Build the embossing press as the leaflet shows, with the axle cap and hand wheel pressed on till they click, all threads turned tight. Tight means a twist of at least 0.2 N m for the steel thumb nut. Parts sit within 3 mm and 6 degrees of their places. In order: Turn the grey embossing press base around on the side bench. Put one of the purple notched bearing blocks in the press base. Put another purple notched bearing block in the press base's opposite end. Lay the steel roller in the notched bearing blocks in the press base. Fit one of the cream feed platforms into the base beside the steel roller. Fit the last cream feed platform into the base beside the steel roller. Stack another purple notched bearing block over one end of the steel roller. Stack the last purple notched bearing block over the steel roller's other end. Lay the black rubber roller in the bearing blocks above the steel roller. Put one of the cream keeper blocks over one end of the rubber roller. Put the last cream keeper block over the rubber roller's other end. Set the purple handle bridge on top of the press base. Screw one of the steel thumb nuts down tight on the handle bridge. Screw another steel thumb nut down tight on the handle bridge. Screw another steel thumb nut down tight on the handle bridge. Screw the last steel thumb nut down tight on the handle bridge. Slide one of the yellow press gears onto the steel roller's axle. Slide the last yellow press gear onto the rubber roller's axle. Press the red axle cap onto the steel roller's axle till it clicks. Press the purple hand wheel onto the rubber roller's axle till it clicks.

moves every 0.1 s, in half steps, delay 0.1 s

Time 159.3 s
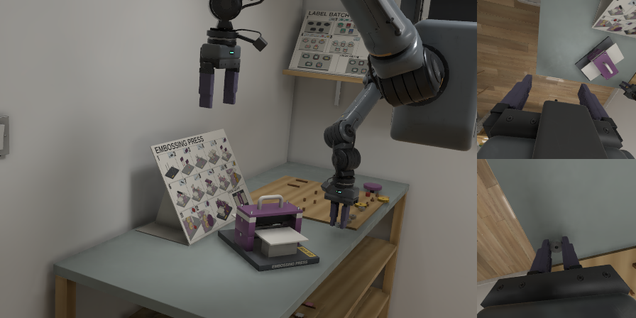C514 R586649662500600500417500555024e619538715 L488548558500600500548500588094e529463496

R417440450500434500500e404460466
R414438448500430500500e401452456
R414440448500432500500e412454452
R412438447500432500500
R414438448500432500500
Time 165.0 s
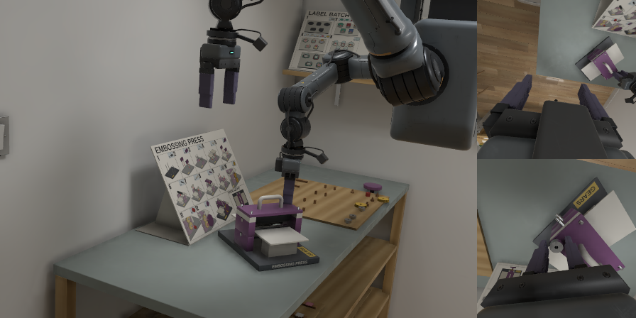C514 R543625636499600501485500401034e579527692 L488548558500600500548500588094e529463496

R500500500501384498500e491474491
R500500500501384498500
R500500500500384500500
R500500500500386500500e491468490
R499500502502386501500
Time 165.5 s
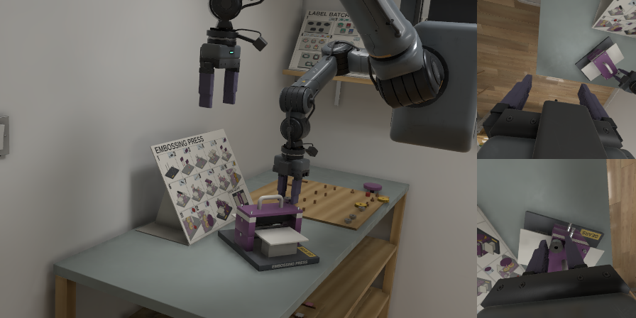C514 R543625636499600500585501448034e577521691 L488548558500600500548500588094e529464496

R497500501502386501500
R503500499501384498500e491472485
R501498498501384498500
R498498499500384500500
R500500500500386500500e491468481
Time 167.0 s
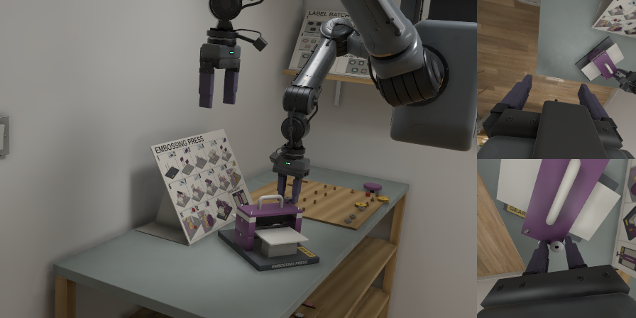C514 R543625636499600500412499548034e573506683 L488548558500600500548500588094e529463496

R500498500500386500500e500500500
R500500500501386498500
R500500500500392500466
R500500500500432500500
hold
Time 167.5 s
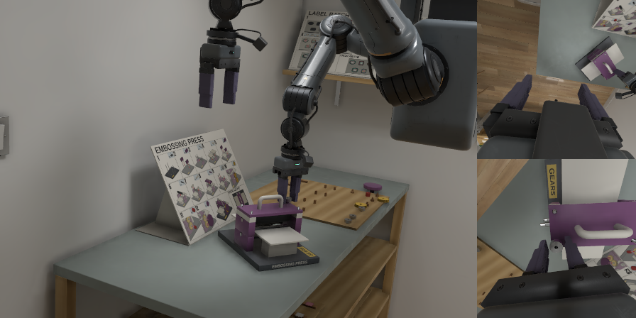C514 R542625636499600500417500444034e572503680 L488548558500600500548500588094e529463496

hold
hold
hold
hold
hold
R499500502500548500500
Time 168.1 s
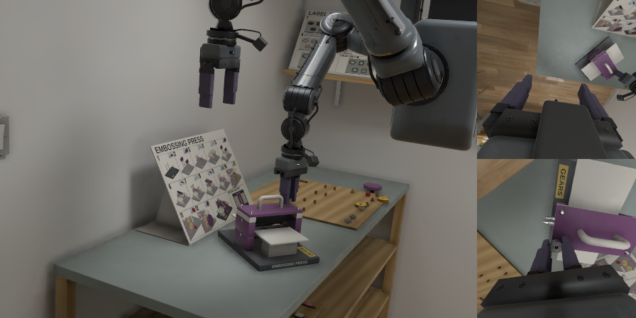C514 R543625636499600500429500429023e572502680 L488548558500600500548500588094e529463496

R499500502500598500500
R499500502499614502500
R499500502499614502500
R499500502500614500500e509526519
R499500502500616500500
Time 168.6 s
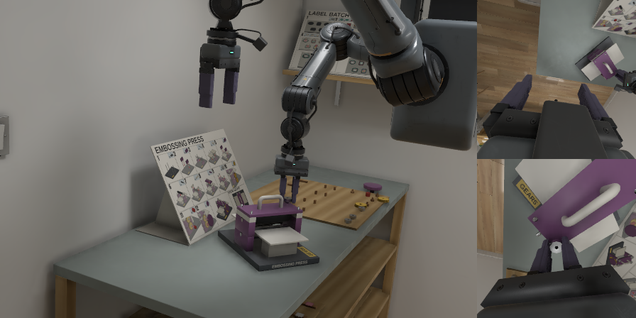C514 R542625636499600500400499501023e574509685 L488548558500600500548500588094e529463496

R500500500501616503500
R500500500499614502500
R500500500499614502500e509526515
R502500501500616500500
R502500501500616500500
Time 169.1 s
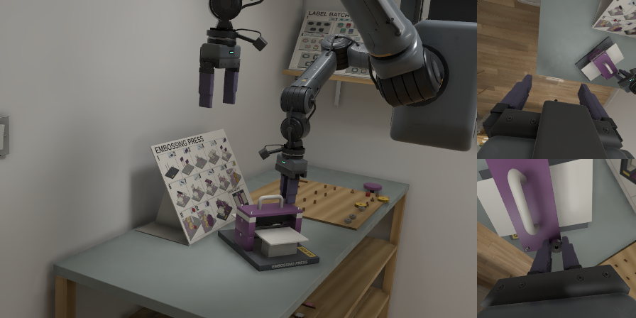C514 R542625636499600500466499594023e576517689 L488548558500600500548500588094e529463496

R500500500500614500500e507524510 Le500498500
R500500500497616501500
R501500498499616502500
R501500498500614500500
R501500498497614501500e506522505
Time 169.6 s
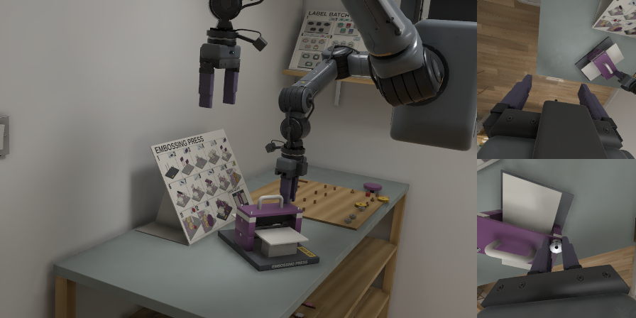C514 R542625636499600501560500580023e578525692 L488548558500600500548500588094e529463496

R501500498497616501500e503498503
R501500498497616501500e500498500
R501500498500614500500e500502500
R501500498500616500500e500500500
R501500498499616502500e500502500
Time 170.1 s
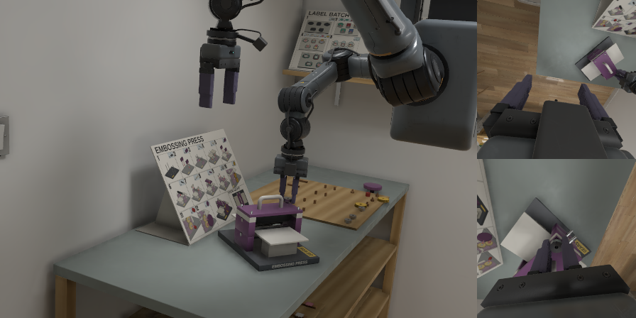C514 R542625636499600501596501472023e579527692 L488548558500600500548500588094e529463496

R501500498499616502500e500498500
R500500500499616502500e500498500
R498500499499614502500
R498500499499614502500
R498500499497608501511e504514502
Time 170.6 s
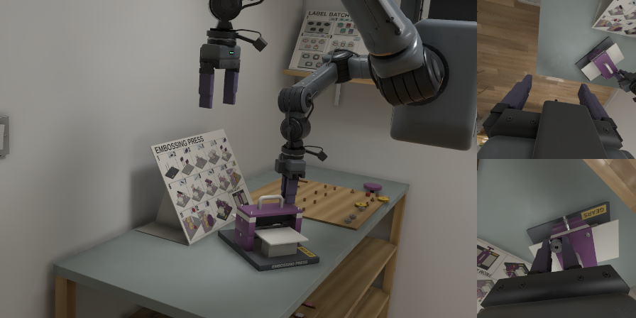C514 R543625636499600501519501402023e579528692 L488548558500600500548500588094e529463496

R500500500498568499500
hold
hold
hold
hold
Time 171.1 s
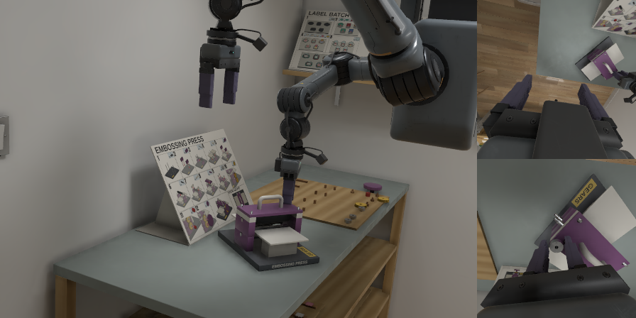C514 R543625636500600500478500402034e580530693 L488548558500600500548500588094e529463496

R500500500500492500500
R500500500500452500500e496484498
R501500498500408500500
R500500500502388501500e494474495
R500500500500386500500
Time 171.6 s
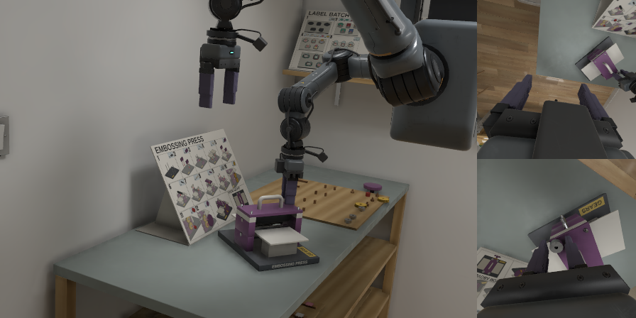C514 R543625636499600500525500403034e579527692 L488548558500600500548500588094e529463496

R500500500501386498500e489472491
R500500500501384498500
R500498500500384500500
R499498502500386500500e493470490
R499500502502386501500
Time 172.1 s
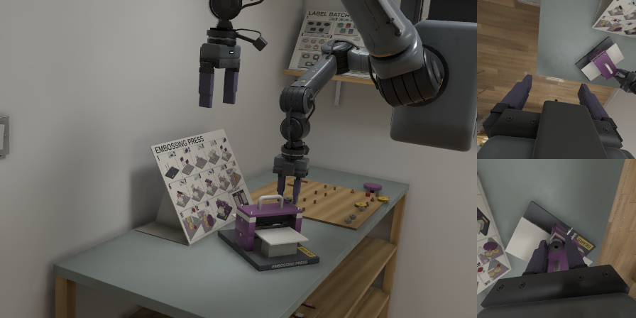C514 R542625636499600500595501468034e577520690 L488548558500600500548500588094e529463496

R500500500500384500500e491468485
R503500499501384498500
R499500502503384499500
R500500500500386500500e492470483
R500500500500386500500
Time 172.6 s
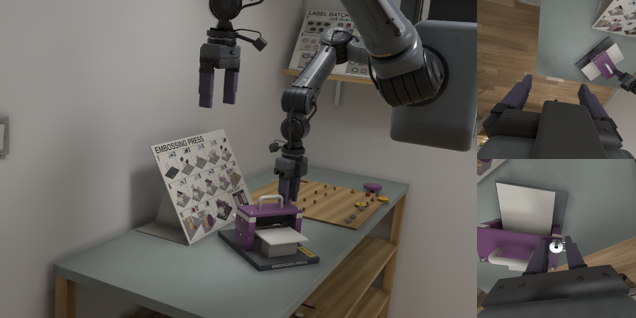C514 R543625636499600501571500570034e574512686 L488548558500600500548500588094e529463496

R500500500500384500500
R501500498501384498500e494486489
R500500500501386498500
R499500502500386500500e502496501
R499500502500384500500e502498501
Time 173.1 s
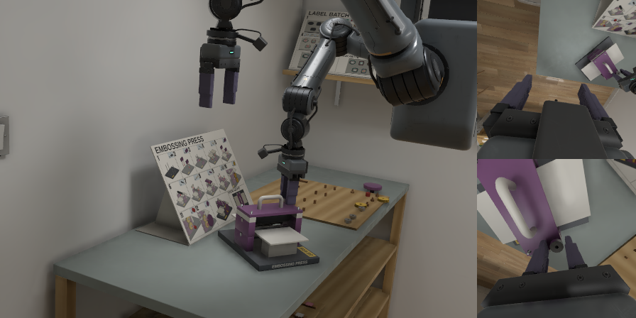C514 R542625636499600501460499592034e573506682 L488548558500600500548500588094e529463496

R500500500501384498500e501504503
R499498497500386500500e500500500
R500500500500386500500e501502503
R500500500501384498500e497498497
R500500500501384498500e501502503
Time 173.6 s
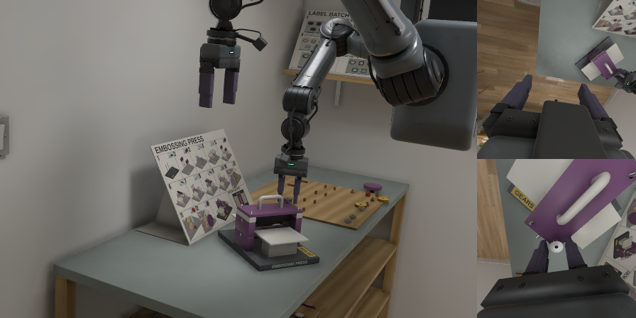C514 R542625636499600500400499506034e573506683 L488548558500600500548500588094e529463496

R500500500500384500500
R502500501500394500466
R500500500500434500500
R500500500
hold
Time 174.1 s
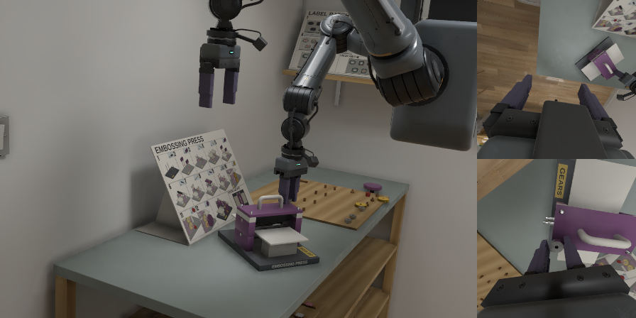C514 R542625636499600500429499429024e572503681 L488548558500600500548500588094e529463496

R500500500500500500500
hold
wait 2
R500500500500550500500
R500500500500598500500
R500500500500614500500
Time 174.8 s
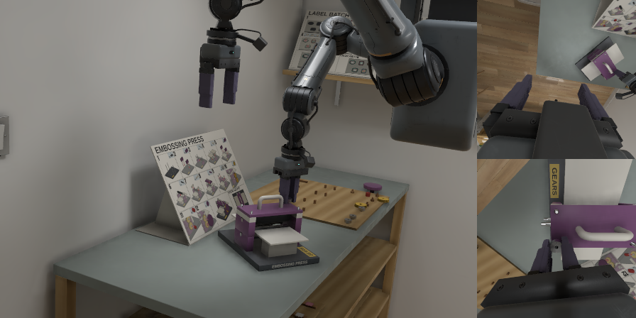C514 R542625636499600500420499440022e572504681 L488548558500600500548500588094e529463496

R500500500500614500500
R500500500499614502500e509526519
R500500500499616502500
R500500500499616502500
R500500500499614502500
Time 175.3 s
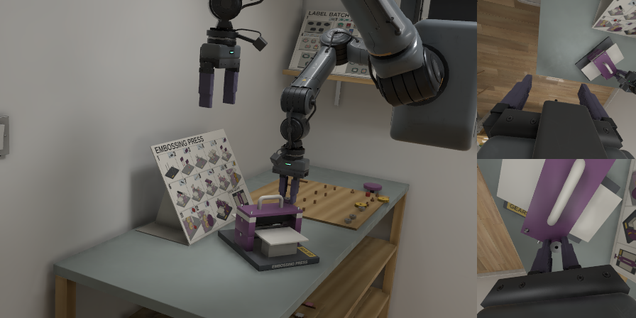C514 R542625636500600501416499554022e575513687 L488548558500600500548500588094e529463496

R500500500499614502500e507524510
R500500500499616502500
R500500500499616502500
R500500500499614502500
R500500500499616502500
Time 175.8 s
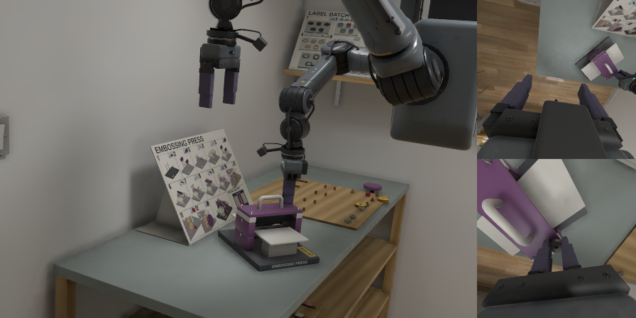C514 R542625636499600500509500600022e577521690 L488548558500600500548500588094e529463496

R500500500499616502500e505522504
R500500500499614502500
R500500500499614502500e505514504
R500500500499616502500e500500500
R500500500499616502500
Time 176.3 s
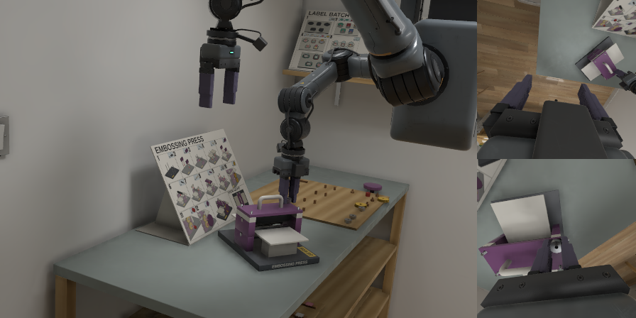C514 R542625636499600501593500537022e579527692 L488548558500600500548500588094e529463496

R500500500499616502500e500500500
R500500500499616502500e500498500
R500500500499616502500e503500503
R500500500499614502500e503498503
R500500500499614502500e503500503
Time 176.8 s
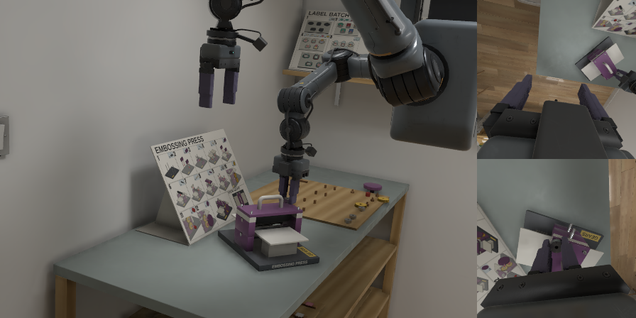C514 R542626636500600501581501442022e579527692 L488548558500600500548500588094e529463496

R500500500499616502500e500498500
R500500500499616502500e500500500
R500500500499608502512
R500500500499566502500
R500500500499522502500
